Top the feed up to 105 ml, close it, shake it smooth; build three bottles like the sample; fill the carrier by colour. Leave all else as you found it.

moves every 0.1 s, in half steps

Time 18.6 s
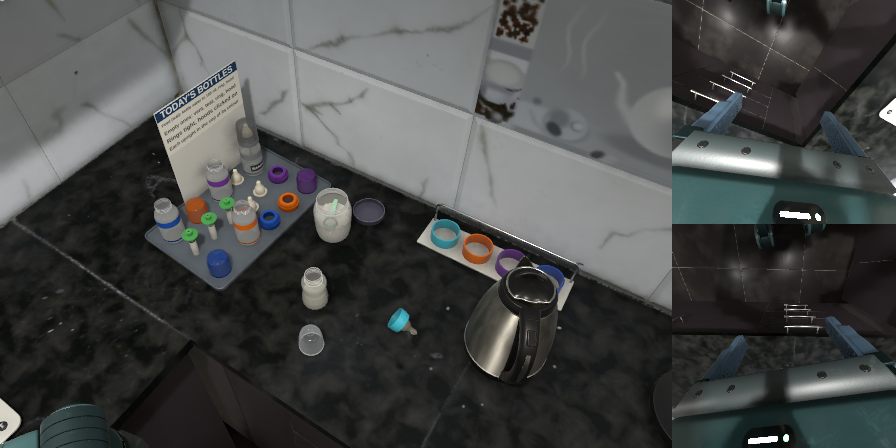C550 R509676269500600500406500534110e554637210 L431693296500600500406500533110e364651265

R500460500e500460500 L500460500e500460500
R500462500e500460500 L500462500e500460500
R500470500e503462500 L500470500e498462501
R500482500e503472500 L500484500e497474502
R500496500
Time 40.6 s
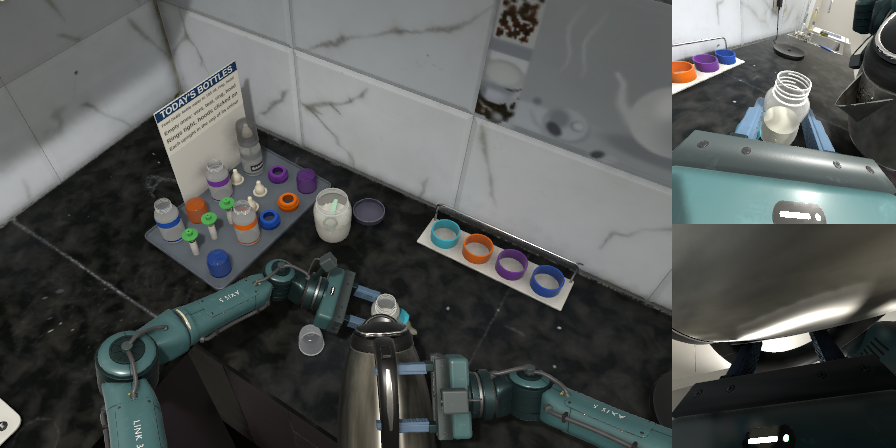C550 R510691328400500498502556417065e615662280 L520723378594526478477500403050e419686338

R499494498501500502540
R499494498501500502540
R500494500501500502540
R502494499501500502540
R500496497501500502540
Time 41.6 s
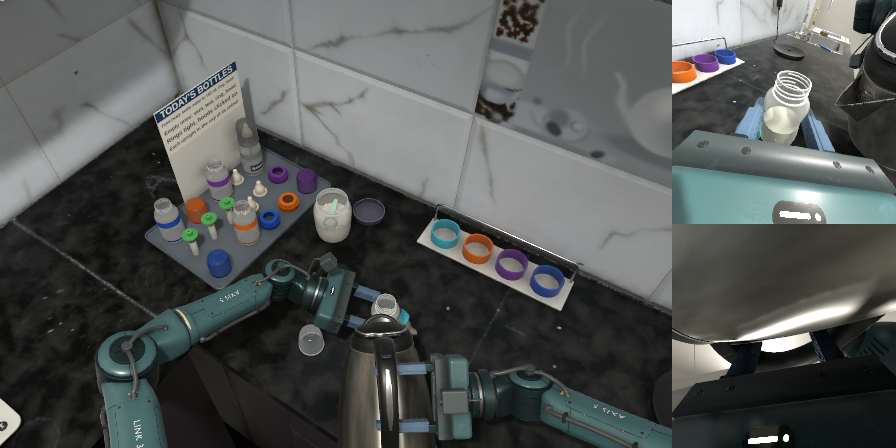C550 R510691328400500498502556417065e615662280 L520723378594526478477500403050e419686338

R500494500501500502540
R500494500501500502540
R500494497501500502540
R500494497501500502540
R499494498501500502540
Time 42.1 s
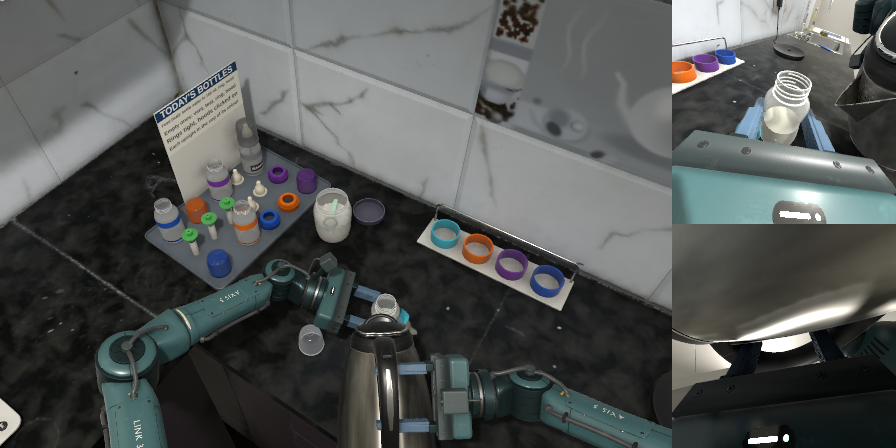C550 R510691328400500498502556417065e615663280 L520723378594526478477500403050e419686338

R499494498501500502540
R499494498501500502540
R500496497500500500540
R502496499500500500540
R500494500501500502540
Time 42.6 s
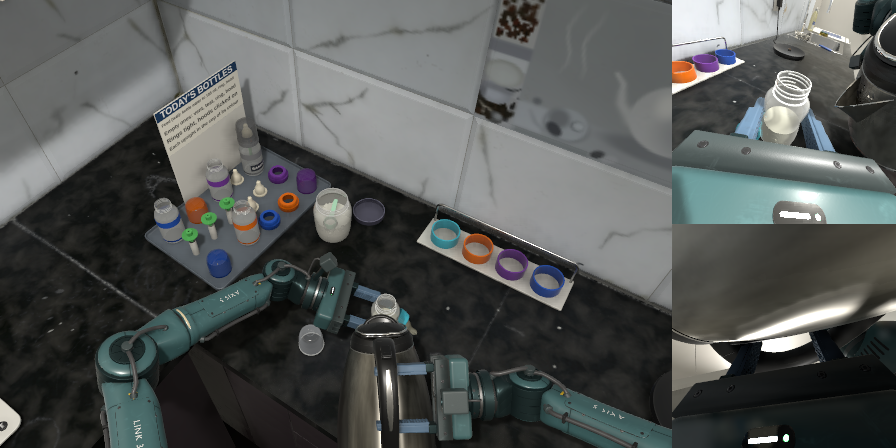C550 R510691328400500498502556417065e615663280 L520723378594526478477500403050e419686338

R501484502501500502540
R500470503501500502540e498476494
R502460506501500502540e495470494
R503458510500500500540e495476497
R505468516500500500540
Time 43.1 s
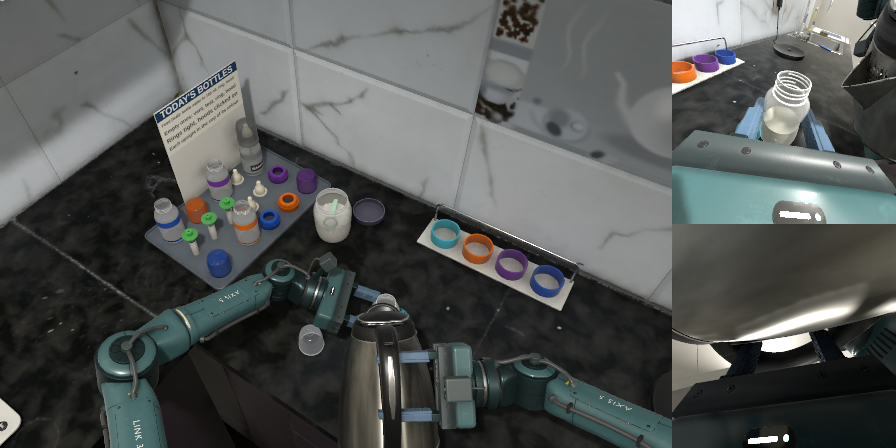C550 R510684330400500498502555417065e614658280 L520723378594526478477500403050e419686338

R509480521501500502540
R510490525500500503540
R512492531498500501540
R511492530498500501540
R510492525498500501540
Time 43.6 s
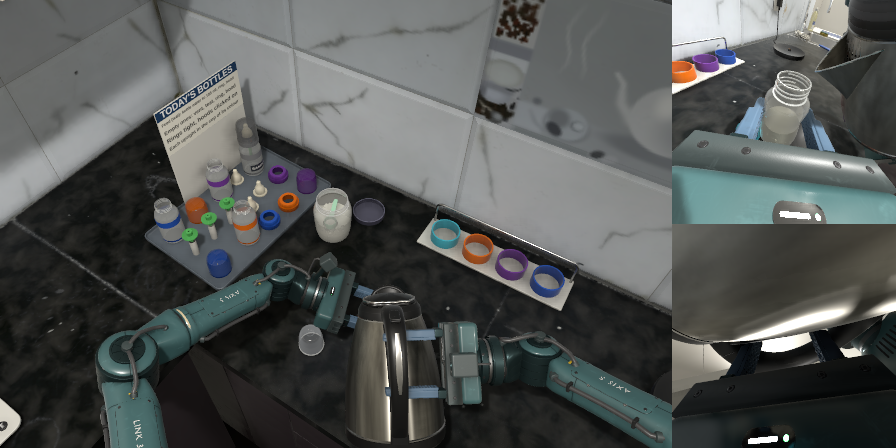C550 R513682337400500497502554416065e612657282 L520723378594526478477500403050e419686338

R505492516501500502540
R502492506501502502540
R499494498501502502540
R500494497501500502540
R500494500501500502540
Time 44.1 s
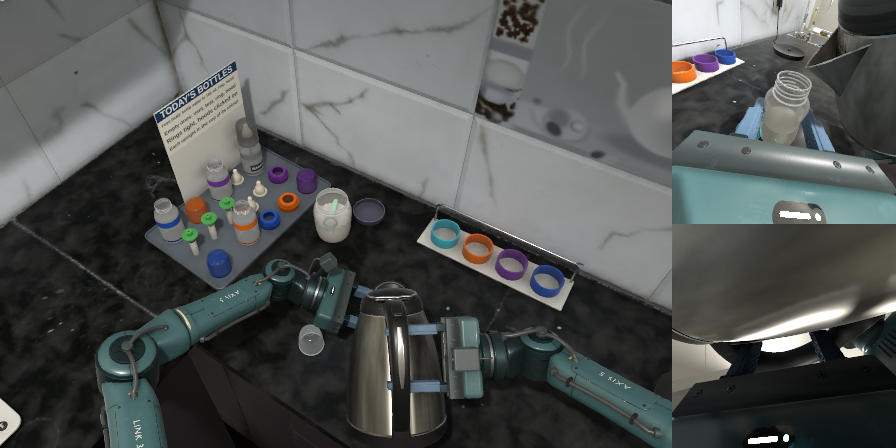C550 R514682339400500498502554416065e611658283 L520723378594526478477500403050e419686338

R499494498501500502540
R499494498500500500540
R500494497500500500540
R500494497501500502540
R499494498501500502540
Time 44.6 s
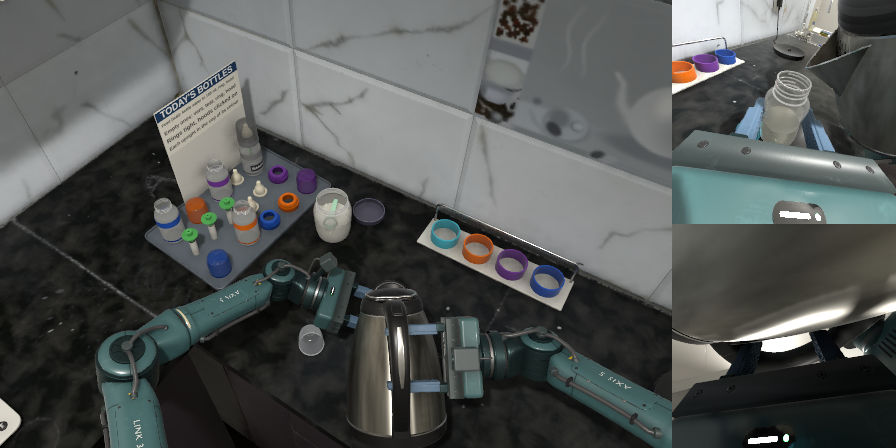C550 R514682339400500498502554416065e611658283 L520723378594526478477500403050e419686338

R499494498501500502540
R499494498501500502540
R500494497501500502540
R502494499501500502540
R500494500500500500540
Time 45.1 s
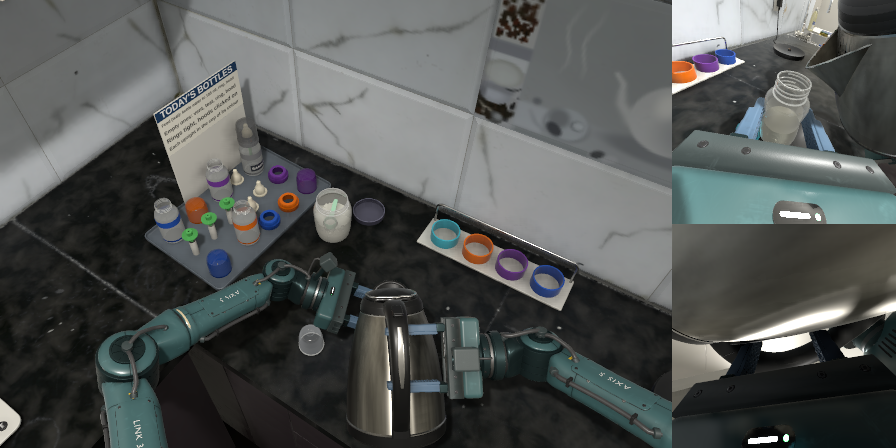C550 R514682339400499498502554416065e611658283 L520723378594526478477500403050e419686338

R499494498500500500540
R499494498501500502540
R500494497501500502540
R502494499501500502540
R500494497501500502540
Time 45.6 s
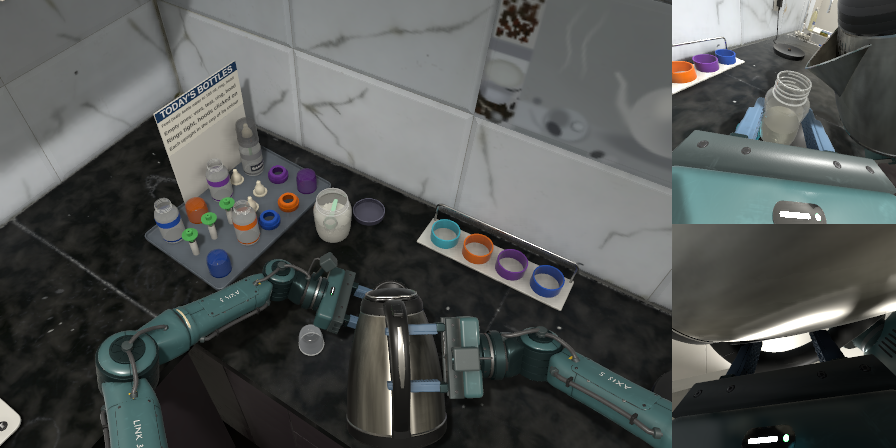C550 R514682339400500498502554416065e611658283 L520723378594526478477500403050e419686338

R499494498501500502540
R499494498500500500540
R499494498500500500540
R499494498501500502540
R499494498501500502540
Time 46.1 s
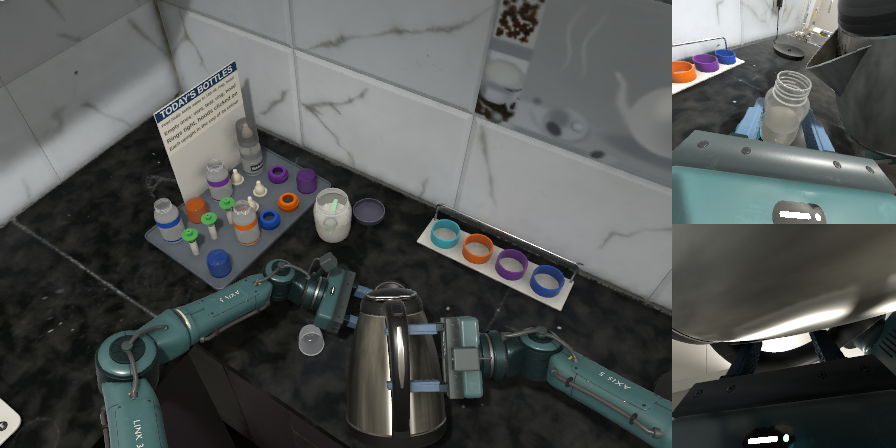C550 R514682339400500498502554416065e611658283 L520723378594526478477500403050e419686338

R499494498501500502540
R500494497501500502540
R500494497501500502540
R502494499500500500540
R500494500500500500540
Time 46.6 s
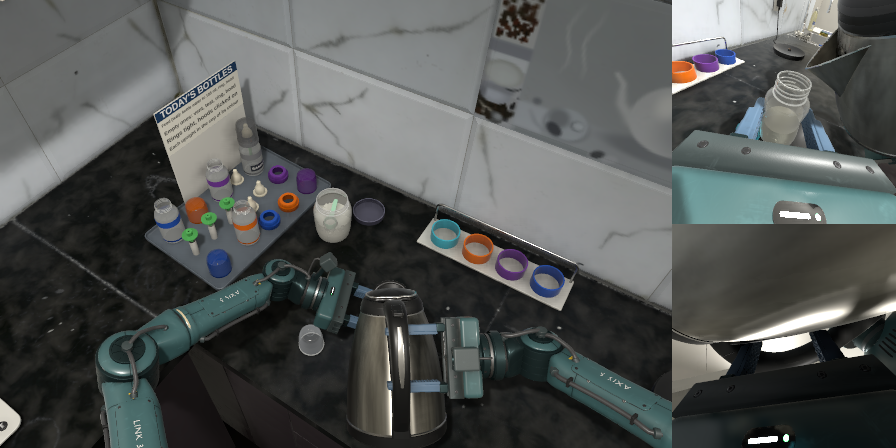C550 R514682339400500498502553415065e611658283 L520723378594526478477500403050e419686338

R499494498501500502540
R499494498501500502540
R500494497501500502540
R500494497501500502540
R499494498501500502540
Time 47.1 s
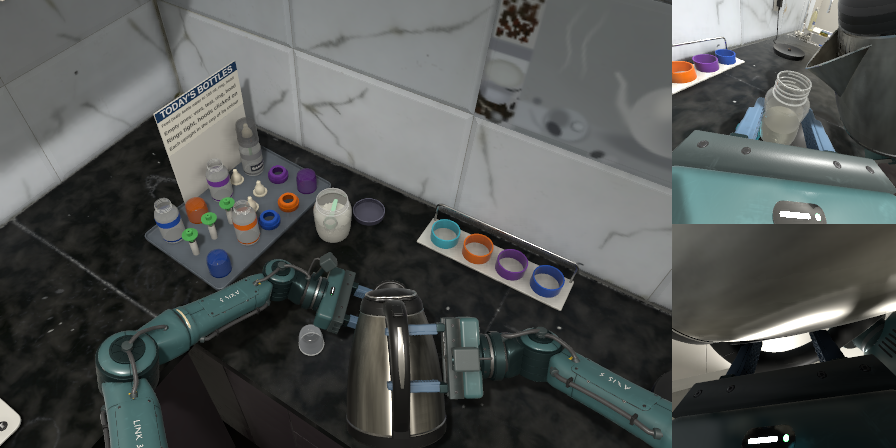C550 R514682339400499498501554416065e611658283 L520723378594526478477500403050e419686338

R499494498501500502540
R500494500500500500540
R502494499500500500540
R500494497503500500540
R499494498501500502540
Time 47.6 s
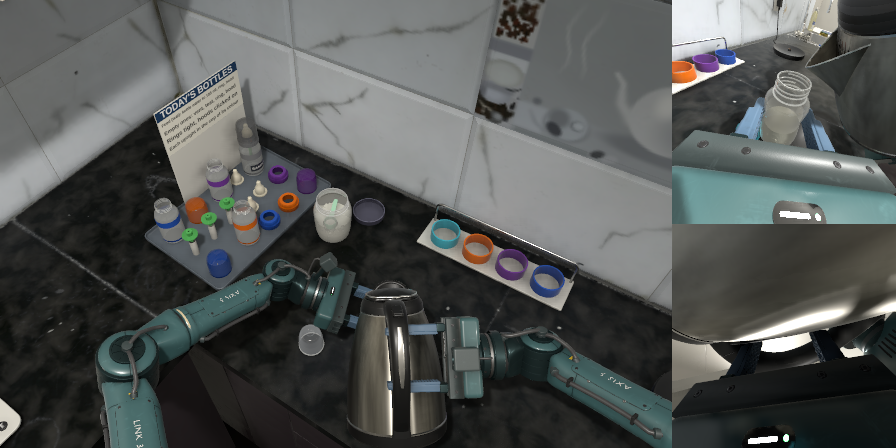C550 R514682339400500498502554416065e611658283 L520723378594526478477500403050e419686338

R499494498501500502540
R499494498501500502540
R500494497501500502540
R500492500498500501540
R499486506493500501540e491486502
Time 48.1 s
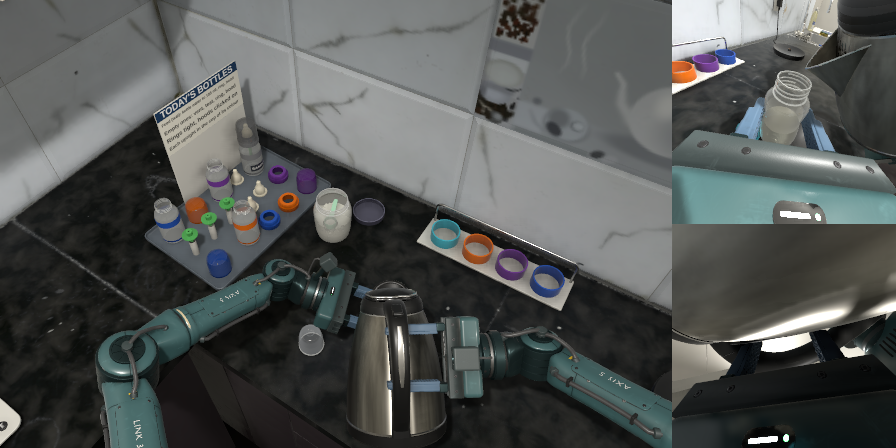C550 R514682339400500498502552415065e611658283 L520723378594526478477500403050e419686338

R497480510490500500540
R497478510490500500540
R499480511488500501540
R497480512488500501540
R496478514488500501540
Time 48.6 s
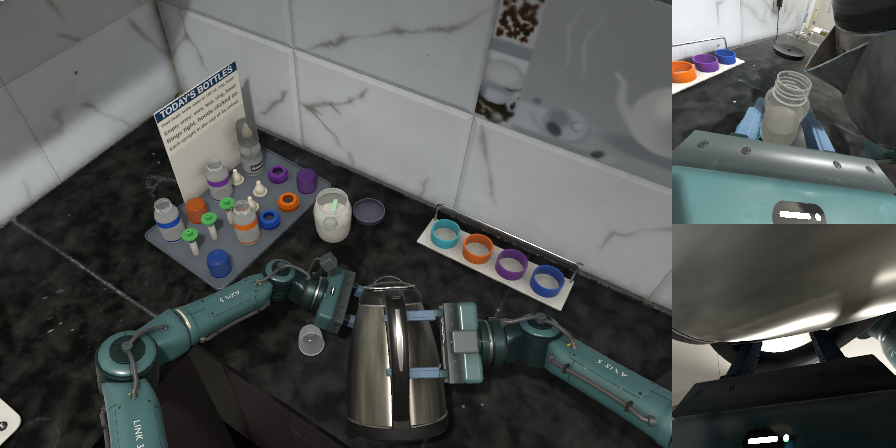C550 R513678342400500498502542409065e608655284 L520723378594526478477500403050e419686338

R496478514488500501540
R497482512490500500540
R498488507494500499540
R500492500498502501540
R500494497500502503540
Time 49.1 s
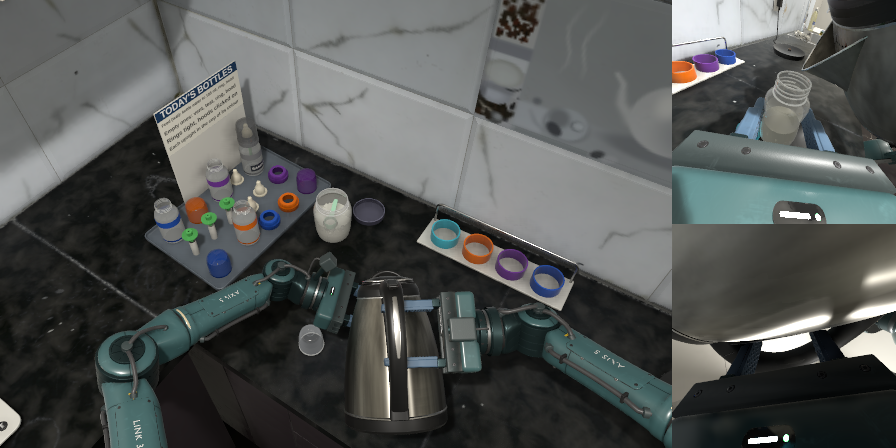C550 R513676345400500498502537407065e606653285 L520723378594526478477500403050e419686338

R500492497500500503540
R500494500500500500540
R500494500500500500540
R499494498498500501540
R500494497498500501540
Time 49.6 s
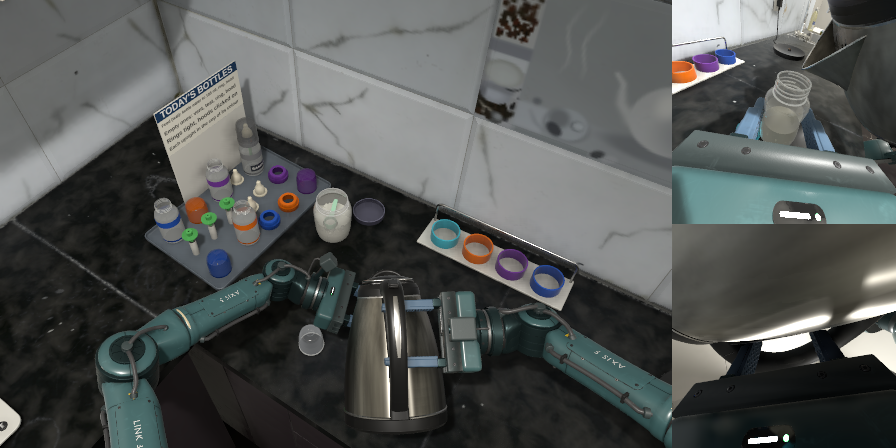C550 R513676345400500498502537407065e606653285 L520723378594526478477500403050e419686338

R500494497500500500540
R500494497501500502540
R499494498500500503540
R499494498498500501540
R499494498498500501540
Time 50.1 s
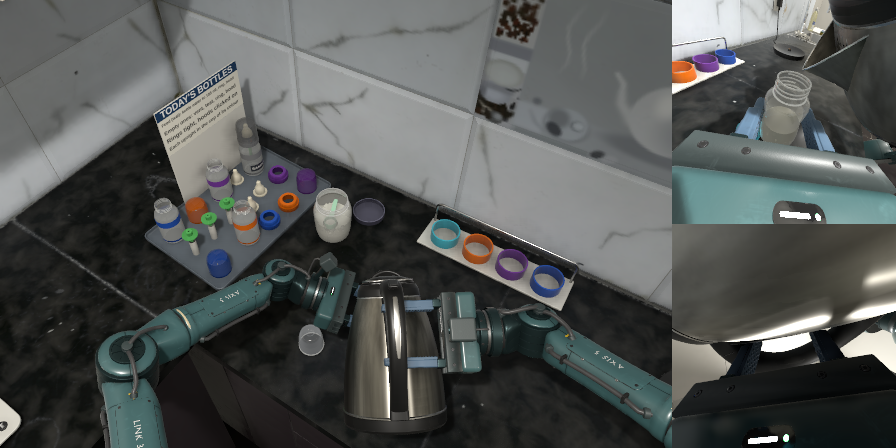C550 R513675345400500498502537407065e606653285 L520723378594526478477500403050e419686338

R500494497500500500540
R502494499498500501540
R500494500498500501540
R499494498498500501540
R499494498500500500540
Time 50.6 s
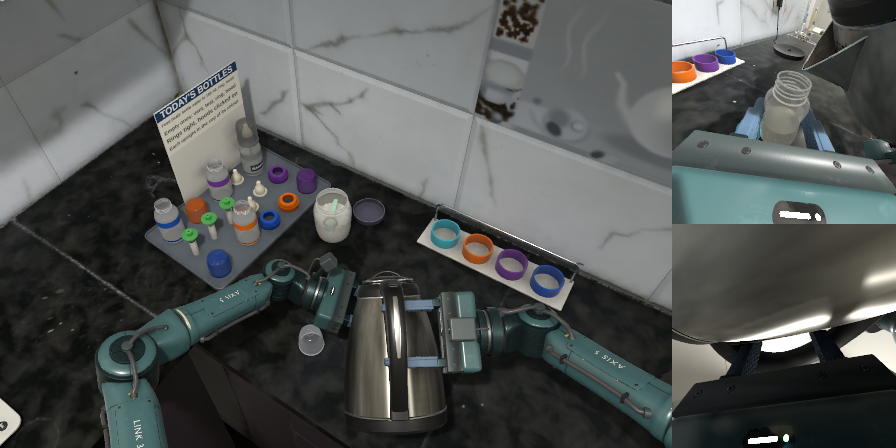C550 R513676345400500498502537407065e606653285 L520723378594526478477500403050e419686338

R500494497500500500540
R500494500498500501540
R498492501497500502540
R500490503494500502540
R500490503493500501540
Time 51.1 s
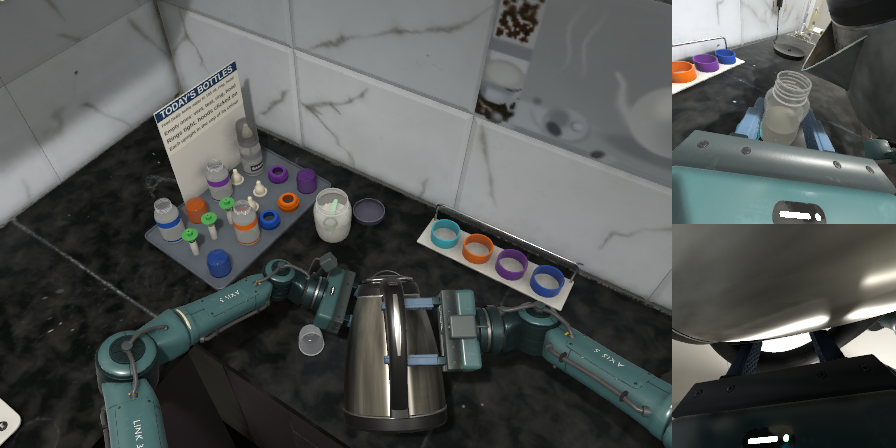C550 R513675345400500498502535406065e606653285 L520723378594526478477500403050e419686338

R500490503493500501540
R498488504494500502540
R498488504494500502540
R498488504494500499540
R500488503494500499540
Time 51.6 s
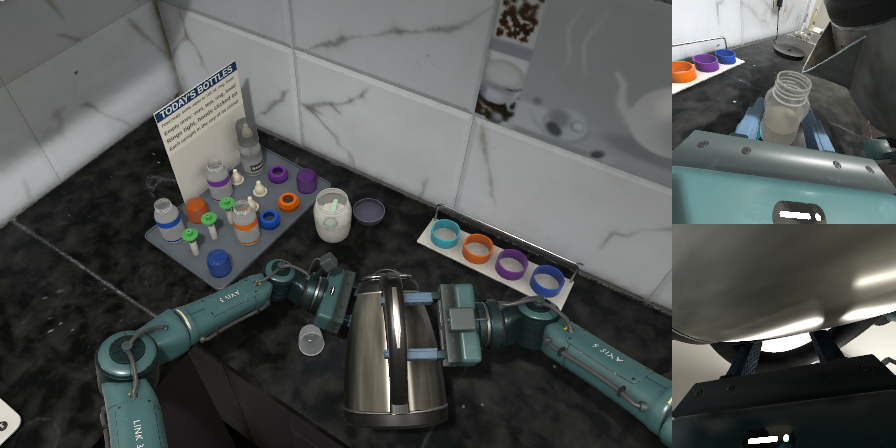C550 R512674347400500498502530405065e604652286 L520723378594526478477500403050e419686338

R500490500496500501540
R499494498498500501540
R499494498498500501540
R499494498498500501540
R502494499498500501540
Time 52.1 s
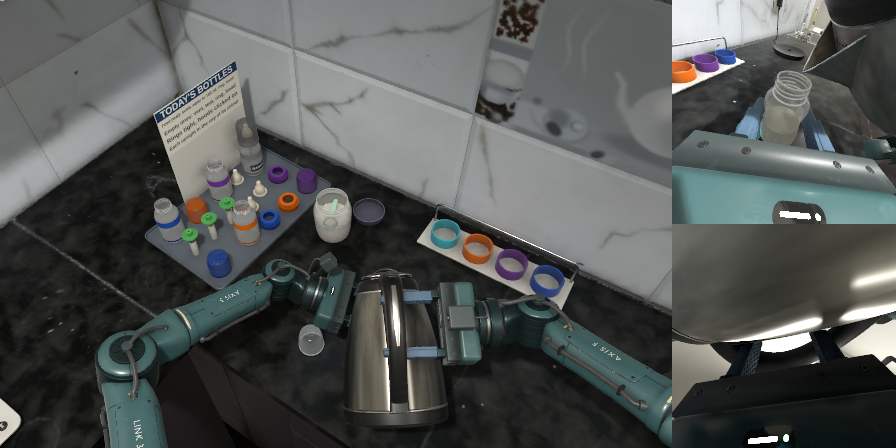C550 R512673347400500498502529404065e604652286 L520723378594526478477500403050e419686338

R502494499498500501540
R500494497498500501540
R499494498498500501540
R499494498498500501540
R499494498498500501540
